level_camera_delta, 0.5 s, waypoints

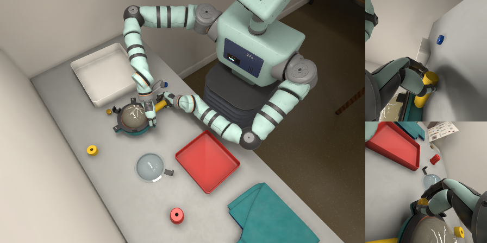R -124 890 492, -1 100 2, 16 2 -99, 18, tips 14 23 104, 17 53 105, 4 55 105. L -93 958 627, -53 85 -1, 58 35 -74, 25, tips 13 -19 104, 19 -57 105, 2 -57 105. Base. Camera 979, 1 88 48, 100 -1 0

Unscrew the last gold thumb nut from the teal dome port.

R498500501499382499485t498514495i500490497m500495498 L500500500500500501485t505448464i497537477m503519492 B500500500
